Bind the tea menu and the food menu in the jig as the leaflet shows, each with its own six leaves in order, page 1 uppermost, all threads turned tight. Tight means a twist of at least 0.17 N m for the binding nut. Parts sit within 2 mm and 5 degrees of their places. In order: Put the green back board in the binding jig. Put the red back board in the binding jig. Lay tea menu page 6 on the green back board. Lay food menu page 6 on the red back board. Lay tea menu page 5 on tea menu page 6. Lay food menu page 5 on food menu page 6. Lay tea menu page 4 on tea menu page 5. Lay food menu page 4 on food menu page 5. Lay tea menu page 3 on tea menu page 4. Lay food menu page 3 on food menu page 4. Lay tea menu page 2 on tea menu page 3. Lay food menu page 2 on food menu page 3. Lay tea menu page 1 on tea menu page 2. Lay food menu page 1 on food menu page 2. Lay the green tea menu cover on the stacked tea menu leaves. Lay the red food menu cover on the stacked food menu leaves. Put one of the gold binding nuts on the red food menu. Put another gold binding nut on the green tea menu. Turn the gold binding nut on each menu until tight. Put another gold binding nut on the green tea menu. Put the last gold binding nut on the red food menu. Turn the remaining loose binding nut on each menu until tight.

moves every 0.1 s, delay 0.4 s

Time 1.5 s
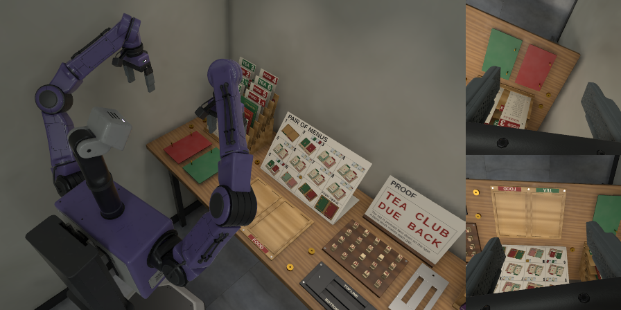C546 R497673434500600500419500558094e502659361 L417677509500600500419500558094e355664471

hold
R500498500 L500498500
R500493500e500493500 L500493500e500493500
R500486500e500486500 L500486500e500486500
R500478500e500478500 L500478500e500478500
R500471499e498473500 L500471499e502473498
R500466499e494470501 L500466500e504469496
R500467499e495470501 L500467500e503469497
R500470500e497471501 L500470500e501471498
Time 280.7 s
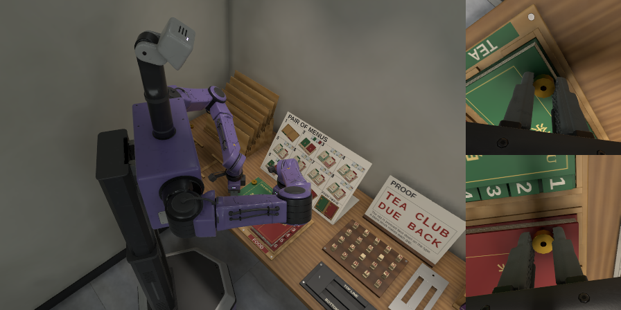C546 R553785452500600500578500563024e543686380 L503785462500600500510500600024e481717542

R499500500500572501500 L500500500500572500500
R499500500500572501500 L500500500500572500500e502497500
R499500500500572501500 L500500500500572500500
R499500500500572501500e499515493 L500500500500571500500e501498500
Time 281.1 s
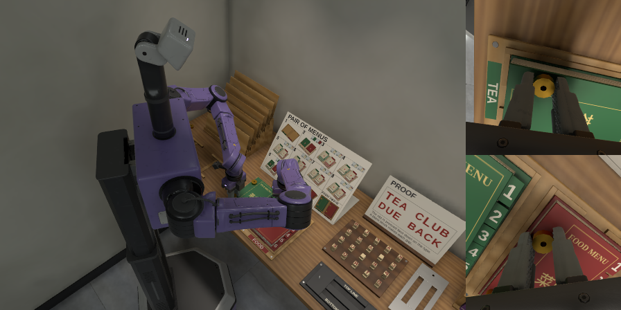C546 R553785452500600501599500488024e543689379 L503785462500600500578500562024e482715542

R500500500500572501500 L500500500500571500500
R500500500500572501500 L500500500500572500500e501499500
R500500500500572501500 L501500500500572500500
R500500500500571500500 L501500500500572500500e502498500
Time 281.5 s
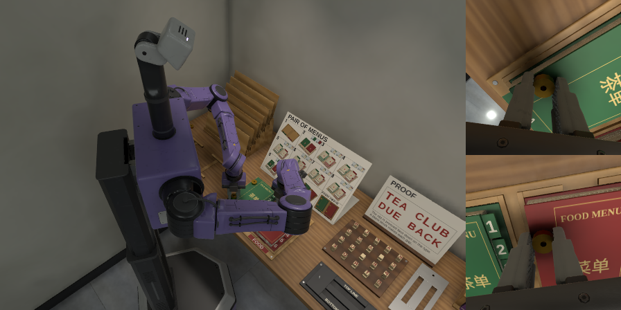C546 R552785452500600501560500420024e543692377 L503785462500600500599500487024e482714542

R500500500500571500500 L501500500500572500500
R500500500500572500500 L501501500500572500500e502497500
R500500500500572501500 L501501500500572500500
R500500500500572501500 L501501500500572500500e501499500
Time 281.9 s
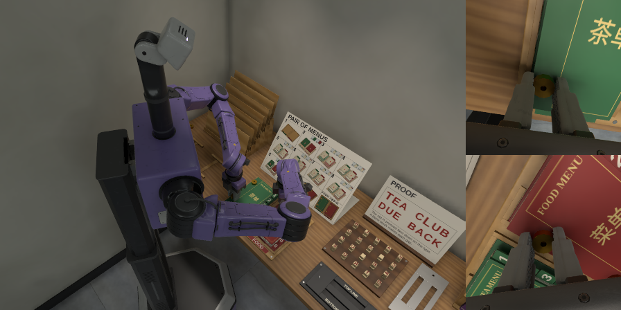C546 R552785452500600500484500401024e542697375 L503785462500600500560500420024e483713542

R500500500500572501500 L501501500500572500500
R500500500500568501500 L501501500500568500500e501499500
R500500500500550501500 L501501500500549500500
L500501500499528500500
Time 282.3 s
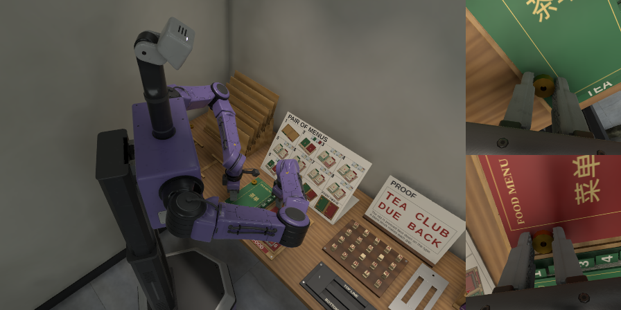C546 R552785452500600500418500442024e542701373 L503785463500600500484500401024e484712542

hold
hold
hold
L500500499500500500500
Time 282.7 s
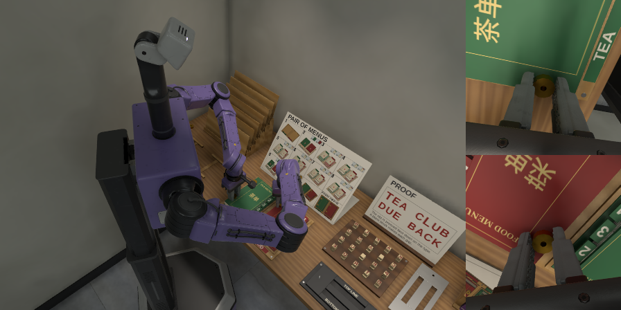C546 R552785452500600500400500508024e540706372 L503785463500600500425500434024e485711542

hold
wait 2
R500500500500478500510 L500500500500477500510
R500500500500456500500 L500500500500455500500e498503500
R500500500500437500500 L500500500500437500500
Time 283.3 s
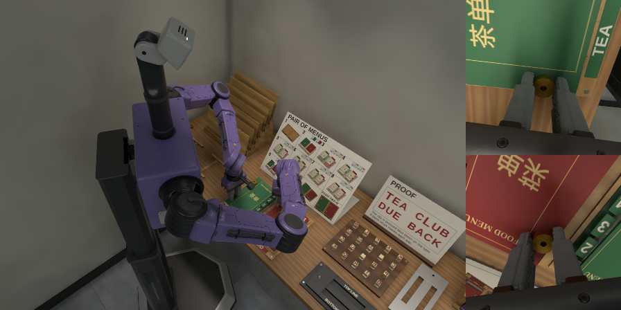C546 R552785452500600501401500512024e540706372 L503785463500600500421500439024e485711542

R500500500500431500500 L500500500500431500500e496506500
R500500500500429500500 L500500500500429500500
R500500500500428500500 L500500500500428500500e496506500
R500500500501428499500 L500500500500428500500
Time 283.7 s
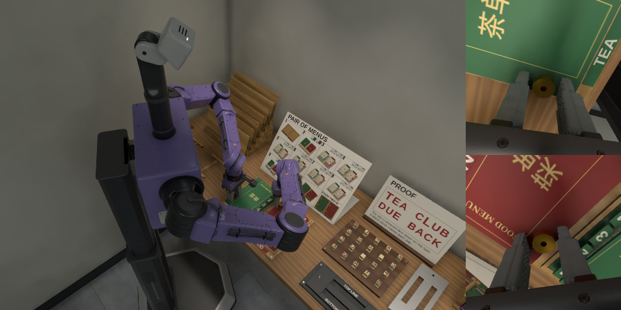C546 R552785452500600501401500485034e540705372 L503785462500600500441500419034e485711542

R500500500501428499500 L500500500500428500500e496506500
R500500500501428500500 L500500500500428500500
R500500500500428500500 L500500500500428500500e497505499
R500499500500428500500 L500500500500428500500e497505499
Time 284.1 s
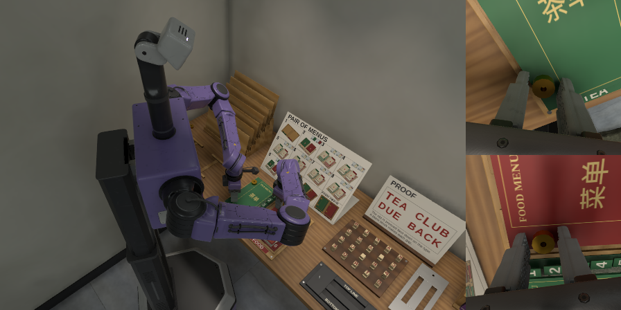C546 R552785452500600500441500419034e542700374 L503785462500600500516500401034e484712542

R500499500500429499500 L500500500500428500500
R500500500500429499500 L500500500500428500500e497505499
R500500500500429499500 L500500500500428500500
R500500499500428500500 L500500500500429501500e496505499
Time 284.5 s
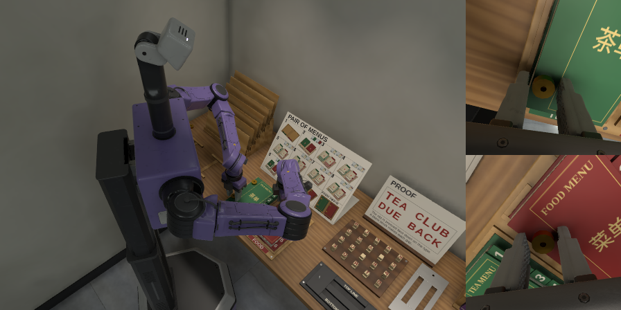C546 R552785452499600501517501401034e543696375 L503785462500600500582500443034e483713543

R500499500500428500500 L500500500500429501500
R500500500500428500500 L500500500500428501500e496505499
R500500500500428500500 L500500500500428500500
R500500500500428500500 L500500500500428500500e496506500
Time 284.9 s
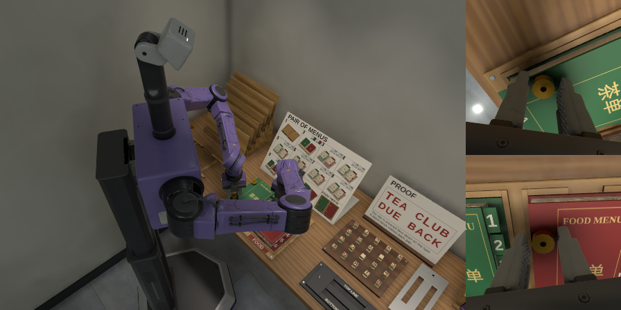C546 R552785452500600500582500443034e543692377 L503785462500600500598500520034e482715543

R500500500500428500500 L500500500500428500500
R500499500500428500500 L500500500500428500500e496506500
R500500500500428500500 L500500500500428500500
R500500500500429500500 L499500500500429500500e495506499
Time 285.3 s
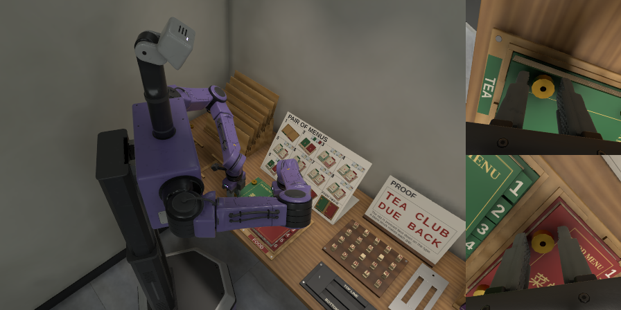C546 R552785452500600500598500520034e543688379 L503785463500600500554500584034e481716542

R500500500500436500482 L500500500500436500482
R500500500500473500500 L500500500500473500500e497503499
R500500500500516500500 L500500499500516500500
R500500500500551500500 L500500500500550500500e502498500
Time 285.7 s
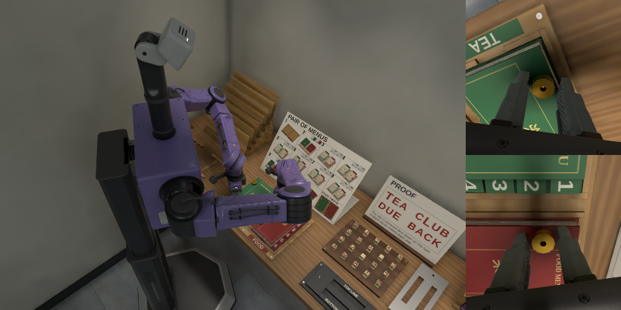C546 R552785452500600500553500585034e543686381 L503785463500600500477500597034e480717542

R500500500500566501500 L500500500500566500500e503497500
R500500500500571501500 L500500500500571500500
R500500500500571500500 L500500500500572500500e502497500
R500500500500572500504 L500500500500572500500
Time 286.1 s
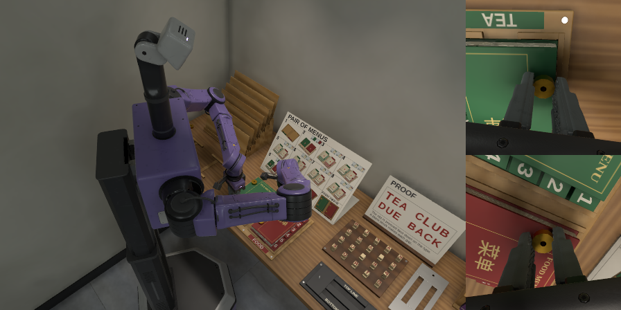C546 R552785452500600500531500595023e543685382 L503785463500600500454500589024e480718542

R500500500500572500500 L500500500500572500500e502498500
R500500500500572500500 L500500500500572500500
R500500500500572500500 L500500500500572500500e502498500
R500500500500572500500 L500500500500572500500
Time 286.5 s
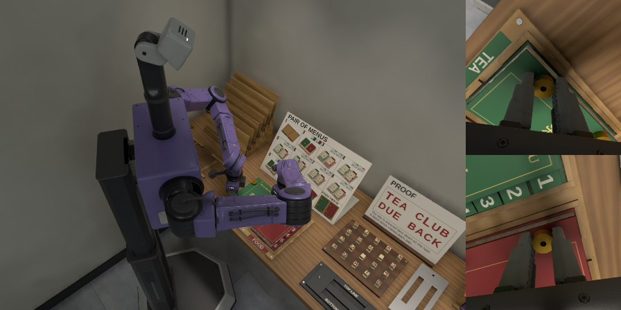C546 R552785452500600500589500546023e543687380 L503785463500600500530500596024e481717542

R500500500500572501500 L500500500500571500500e502498500
R500500500500572501500 L500500500500571500500
R500500500500572501500e499515493 L500500500500572500500e501498500
R500500500500572501500 L500500500500572500500
